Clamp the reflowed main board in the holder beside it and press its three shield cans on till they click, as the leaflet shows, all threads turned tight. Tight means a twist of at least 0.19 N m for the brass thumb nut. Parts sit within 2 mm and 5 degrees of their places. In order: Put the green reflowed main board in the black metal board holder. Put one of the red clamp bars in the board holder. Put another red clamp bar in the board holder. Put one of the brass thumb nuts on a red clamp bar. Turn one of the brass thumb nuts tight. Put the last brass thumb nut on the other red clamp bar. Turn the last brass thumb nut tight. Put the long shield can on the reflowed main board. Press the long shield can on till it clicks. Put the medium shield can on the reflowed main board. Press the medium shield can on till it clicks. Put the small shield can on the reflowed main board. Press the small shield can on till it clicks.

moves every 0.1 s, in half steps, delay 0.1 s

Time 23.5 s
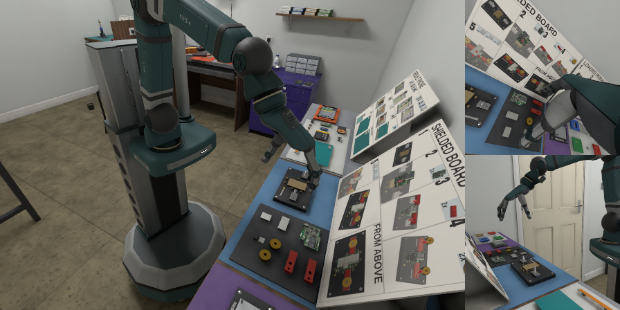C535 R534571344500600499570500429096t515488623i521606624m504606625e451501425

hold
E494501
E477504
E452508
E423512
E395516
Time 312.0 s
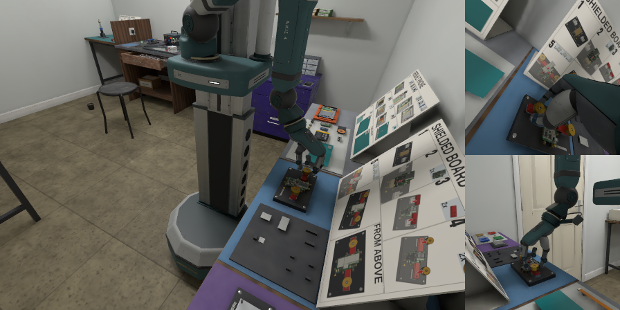C535 R564604387501600499576499435016t516526624i515569625m507545569e531465411

Rt485508500i513492500
Rt493509499i507492499
Rt502510499i499491498
Rt508511499i494489498
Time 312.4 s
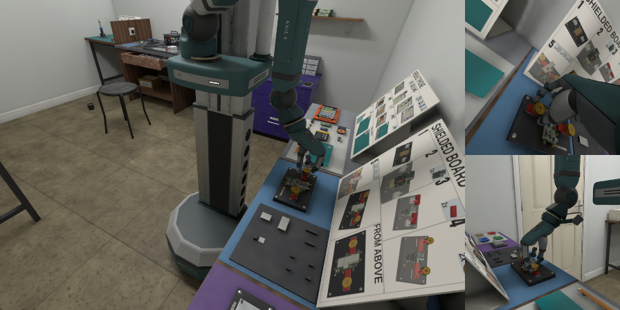C535 R564604387501600499576499435004t499534624i531561625m507545569e531465411

Rt510507500
Ri496494498
Rt510505499i496494497
Rt510506499i495494497
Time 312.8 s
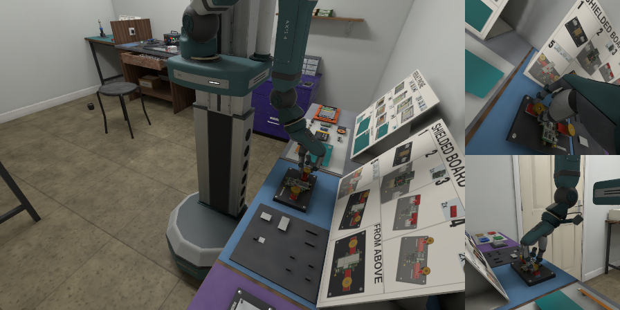C535 R564604387501600499576499435001t502536625i527559625m507545569e531465411

Rt511506498i494494497
Rt511507497i493494497
Rt512508497i494493497
Rt511509497i494491497
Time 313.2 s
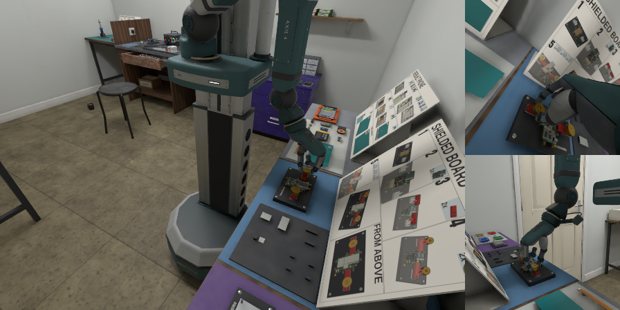C535 R564604387501600499576499435007t508532624i521564625m507545569e531465411

Rt509510497
Rt505499500i497500500
Rt503497500i499502500
Rt502495500i499504500
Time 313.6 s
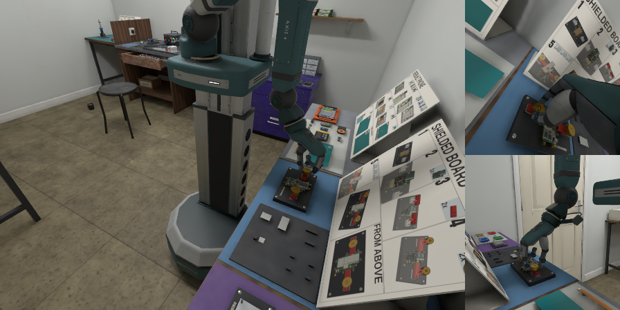C535 R564604387501600499576499435011t515530625i515566626m507545569e531465411

Rt499496500i501503500
Rt492498500i507501500
Rt486503500i513497500
Rt484507500i514493500
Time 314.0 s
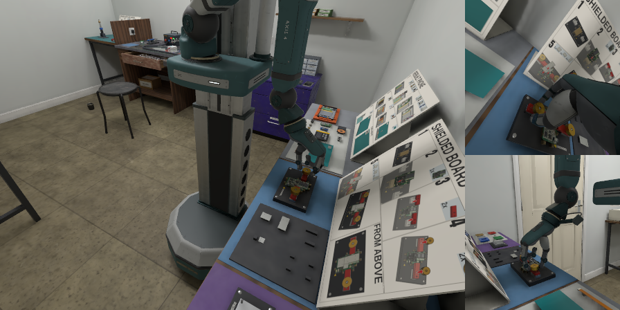C535 R564604387501600499576499435016t512526625i519569626m507545569e531465411

Rt490509499i510492499
Rt498510499i502492499
Rt506511499i496490498
Rt509510499i494489497
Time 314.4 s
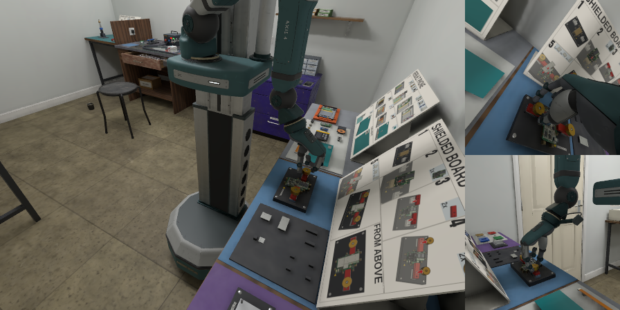C535 R564604387501600499576499435004t499534624i531561625m507545569e531465411

Rt509506500i495493498
Rt509505500i495494498
Rt510505499i495495498
Rt510506498i494494497
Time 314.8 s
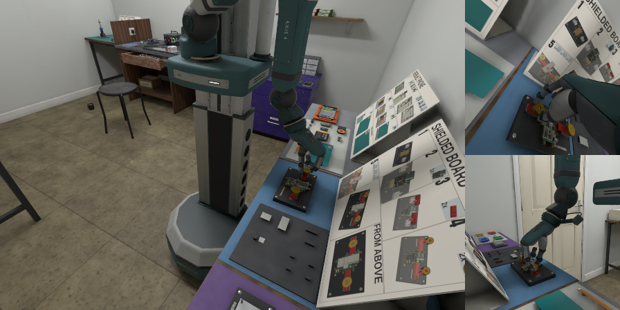C535 R564604387501600499576499435001t502536625i527559625m507545569e531465411

Rt511506498i494494497
Rt512507497i494493497
Rt511508497i494492497
Rt510510497i495491497
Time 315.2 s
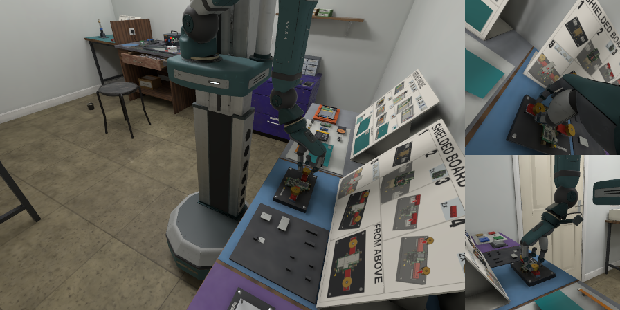C535 R564604387501600499576499435008t509532624i520564626m507545569e531465411

Rt508510497
Rt504498500i498501500
Rt502495500i499504500
hold
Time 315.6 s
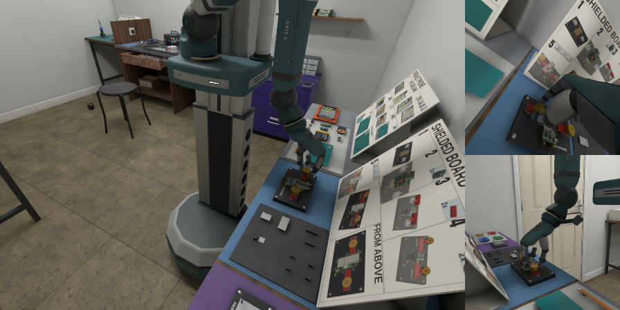C535 R564604387501600499576499435011t516530624i515566626m507545569e531465411

Rt495497500i504502500
Rt488501500i511499500
Rt484505500i515495500
Rt486508500i513493500
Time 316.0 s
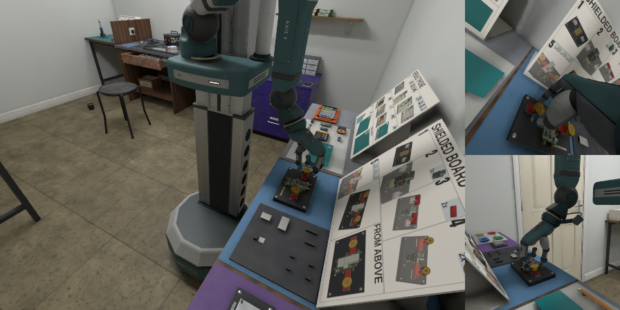C535 R564604387501600499576499435016t511526625i519568626m507545569e531465411

Rt495509499i505492499
Rt504511499i498490498
Rt509511498i494489497
Rt509506500
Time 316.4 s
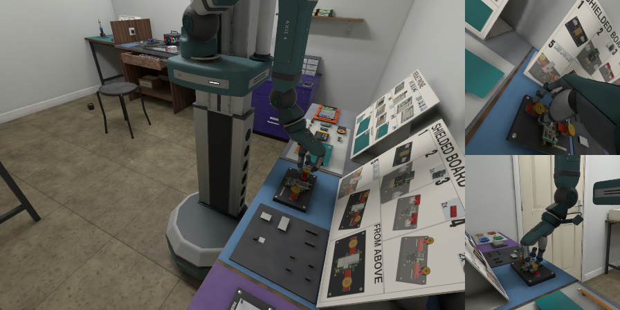C535 R564604387501600499576499435000t501537624i529558625m507545569e531465411

Rt509505500i495494498
Rt509505499i495494498
Rt510506499i494495498
Rt511506498i494494497
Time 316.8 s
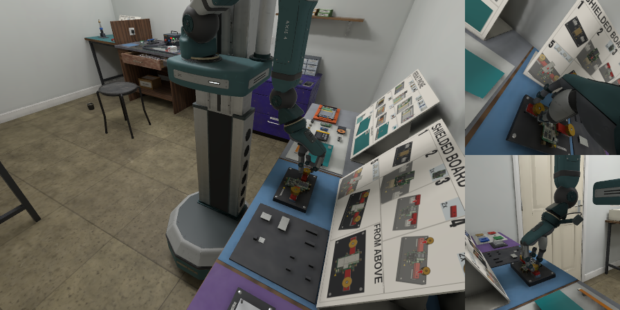C535 R564604387501600499576499435002t503535625i527559625m507545569e531465411

Rt511507498i493494497
Rt512508497i494492497
Rt511509497i495491497
Ri497490497
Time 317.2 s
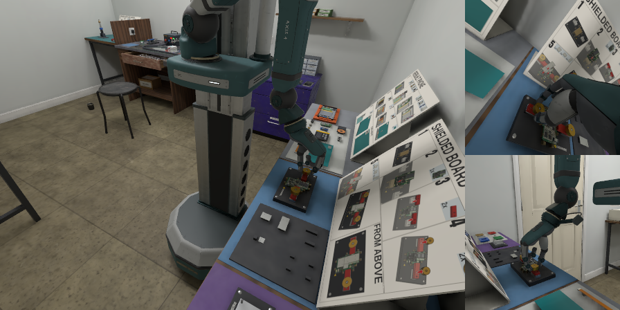C535 R564604387501600499576499435009t511531625i519564625m507545569e531465411

Rt504499500i497500500
Rt502497500i498503500
Rt502495500i499504500
Rt498496499i502503499
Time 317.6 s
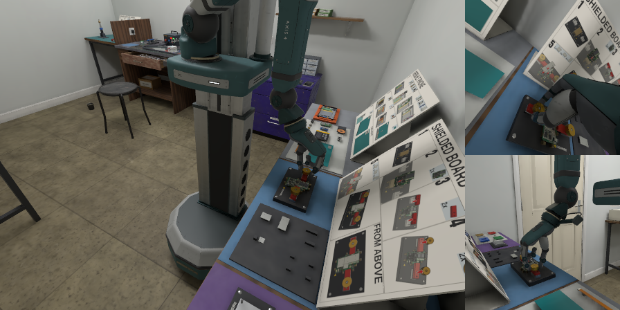C535 R564604387501600499576499435012t515529625i515567626m507545569e531465411

Rt491499500i508501500
Rt485504500i513496500
Rt485507500i514493500
Rt491509500i508492500
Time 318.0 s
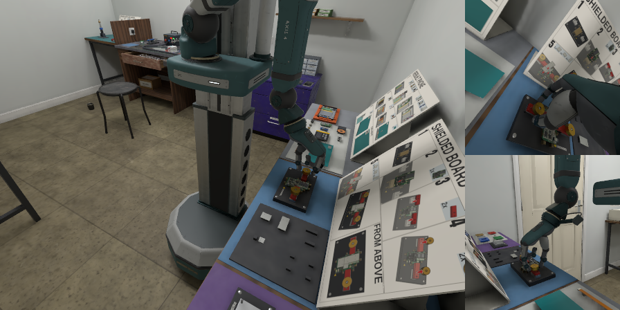C535 R564604387501600499576499435013t505528625i525567626m507545569e531465411

Rt500510499i501491499
Rt507511499i495489498
Rt509510498i494490497
Rt509505500i495494498
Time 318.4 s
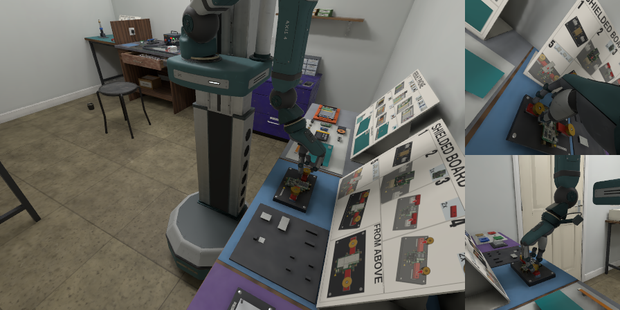C535 R564604387501600499576499435000t501537624i529558625m507545569e531465411

Rt510505500
Rt510505499i495494497
Rt511506498i495494497
Rt511506498i494494497
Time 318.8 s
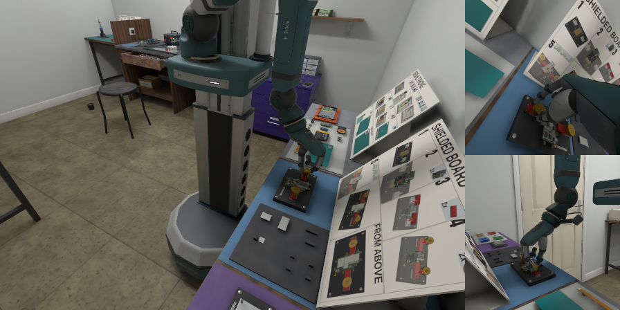C535 R564604387501600499576499435004t504534625i525561625m507545569e531465411

Rt512507497i494493497
Rt511509497i494492497
Rt510510497
Ri498490497
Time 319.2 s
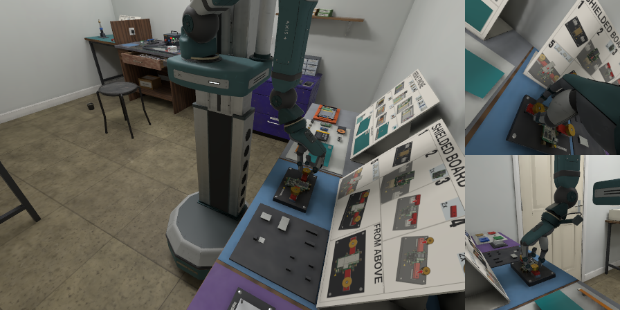C535 R564604387501600499576499435009t511531624i519565625m507545569e531465411

Rt503498500i498502500
Rt502495500i498504500
Rt500495500i499504500
Rt494497500i505502500
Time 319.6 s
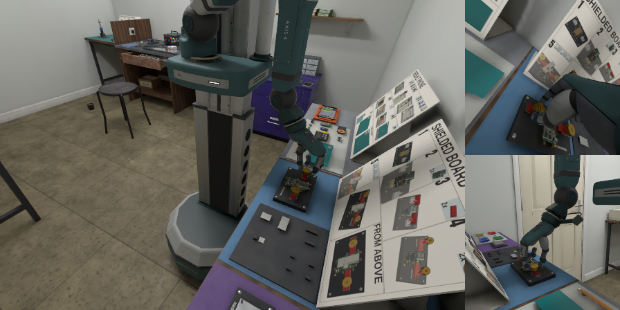C535 R564604387501600499576499435014t516528625i515568625m507545569e531465411

Rt487502500i512498500
Rt484506500i515494500
Rt488508500i511492500
Rt497509499i504492499
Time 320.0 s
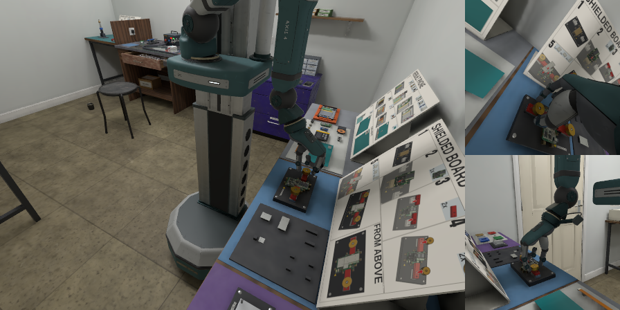C535 R564604387501600499576499435011t501529625i528565626m507545569e531465411

Rt505511499i497490498
Rt509511498i494489497
Rt509506499i495493498
R500500500t509505499i495494498
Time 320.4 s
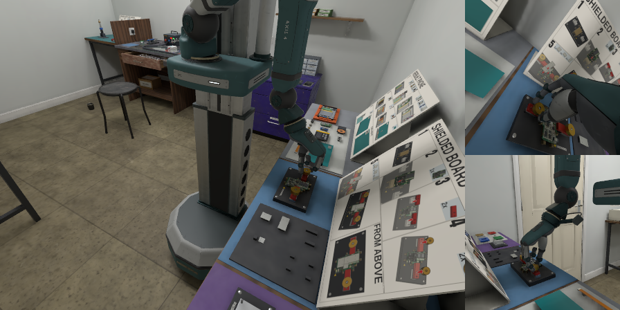C535 R564604387501600499576499435000t501537624i529558625m507545569e531465411

Rt510505500i495494498
Rt510506499i494494498
Rt511506498i494494497
Rt512507497i494493497
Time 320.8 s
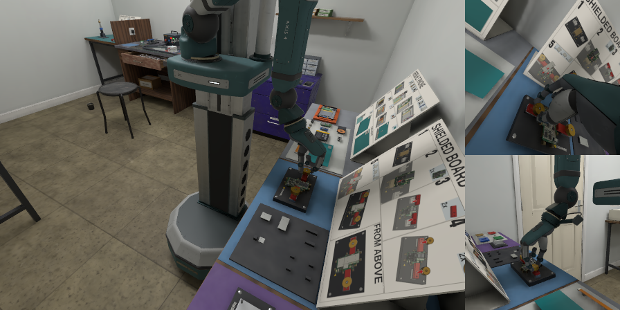C535 R564604387501600499576499435005t505534625i524561626m507545569e531465411

Rt511508497i494492497
Rt510509497i495491497
Rt508510497
Rt504499500i498501500
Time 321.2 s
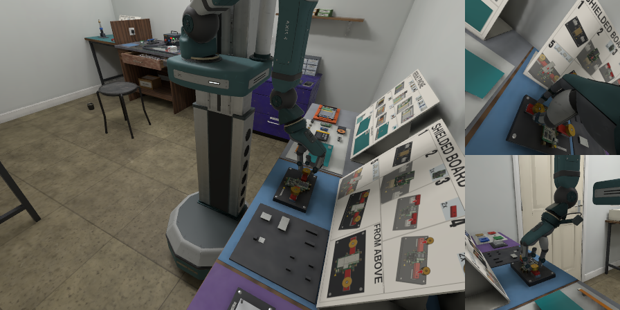C535 R565604387501600499576499435009t513531624i516565626m507545569e531465411

Rt502496500i499504500
Rt501495500i499504500
Rt497496500i503503500
Rt490500500i510500500
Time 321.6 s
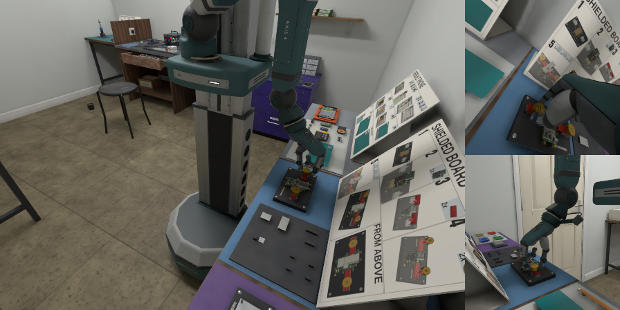C535 R564604387501600499576499435014t516528624i515568626m507545569e531465411

Rt485505500i515495500
Rt485508500i513492500
Rt493509499i507492499
Rt502510499i499491498
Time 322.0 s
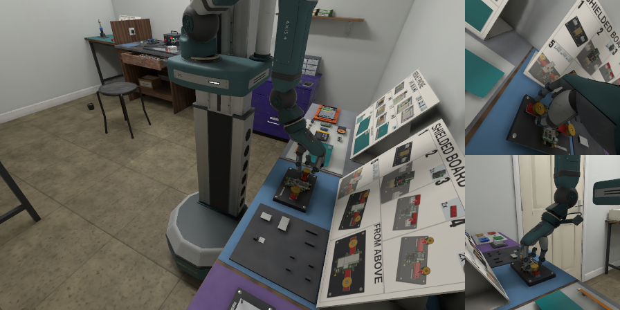C535 R564604387501600499576499435009t499531625i530564626m507545569e531465411

Rt508511499i494489497
Rt510507500i494492498
hold
Rt509505499i495494498
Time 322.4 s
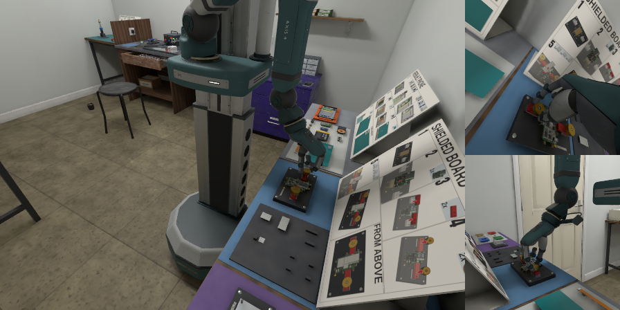C535 R564604387501600499576499435001t502536625i528559625m507545569e531465411

Rt510506498i495494497
Rt510506498i494494497
Rt511507498i494493497
Rt511508497i494493497
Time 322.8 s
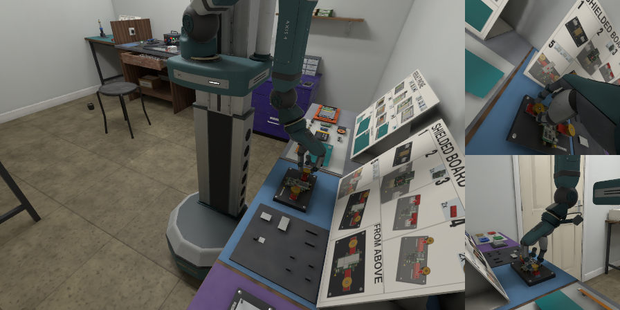C535 R564604387501600499576499435005t505533624i524562625m507545569e531465411

Rt511509497i495491497
Ri496490497
Rt505499500i497500500
Rt503497500i498502500
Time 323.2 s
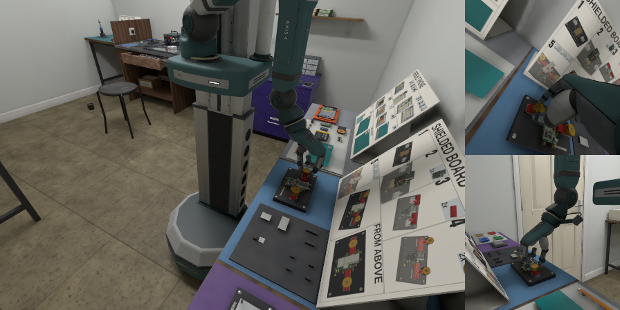C535 R564604387501600499576499435009t514531624i516565625m507545569e531465411

Rt502495500i499504500
Rt499496500i501503500
Rt492498500i507501500
Rt486503500i513497500
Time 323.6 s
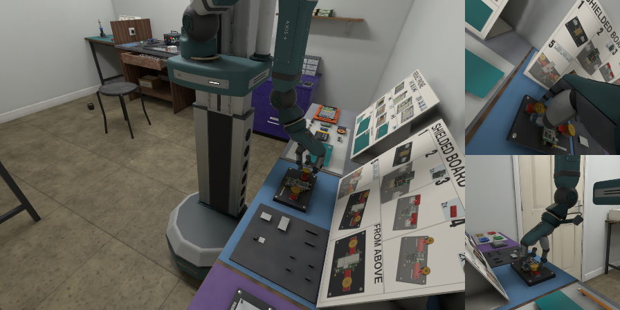C535 R564604387501600499576499435016t515526625i515569626m507545569e531465411

Rt484507500i514493500
Rt490509499i510492499
Rt498510499i502492499
Rt506511499i496490498
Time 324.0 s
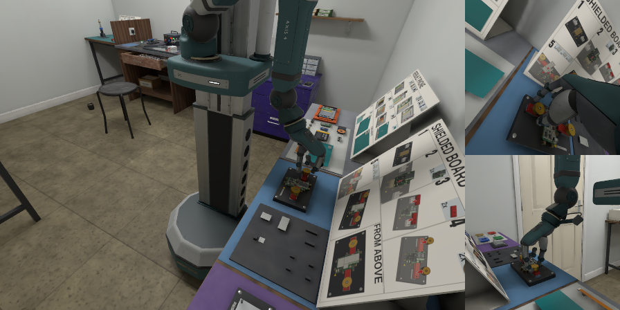C535 R564604387501600499576499435006t499533624i531562625m507545569e531465411

Rt509511499i494490497
Rt509506500i495493498
Rt509505500i495494498
Rt510505499i495494498
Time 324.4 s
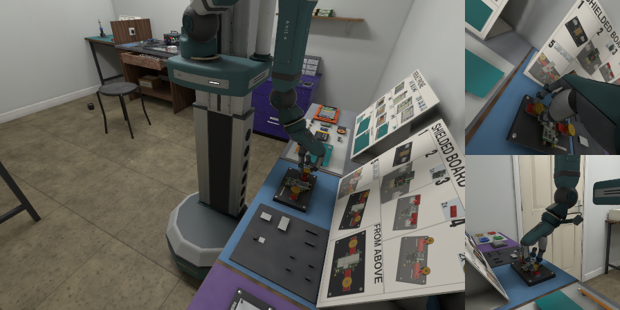C535 R564604387501600499576499435001t502536624i528559625m507545569e531465411

Rt511506498i495494497
Rt511506498i494494497
Rt511507497i493493497
Rt511508497i493492497
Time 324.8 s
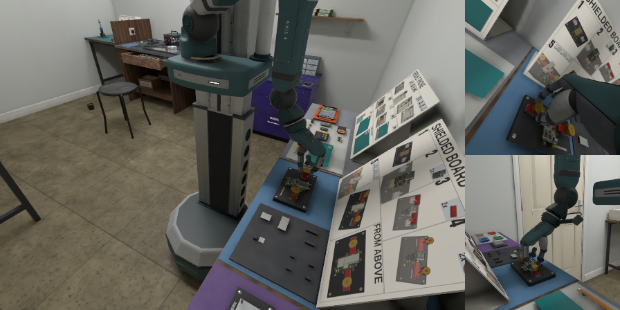C535 R564604387501600499576499435007t507532625i523563626m507545569e531465411

Rt510510497
hold
R497500500t504499500i499501500
Rt502495500i499504500
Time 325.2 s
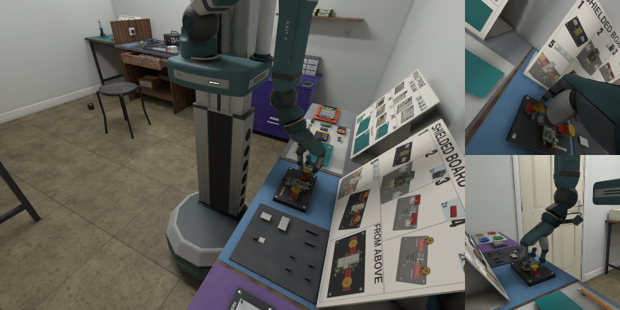C535 R564604387501600499576499435009t514531625i516565625m507545569e531465411

Ri499504500
R500500500t495497500i504502500
Rt488501500i510499500
Rt484505500i515495500
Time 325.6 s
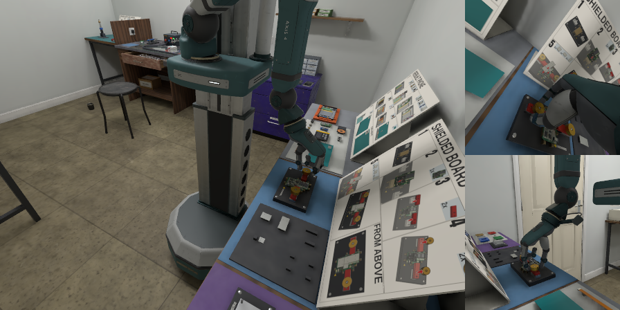C535 R564604387501600499576499435016t514526625i517569626m507545569e531465411

Rt486507500i512493500
Rt495509499i505492499
Rt504511499i498490498
Rt509512498i494489497
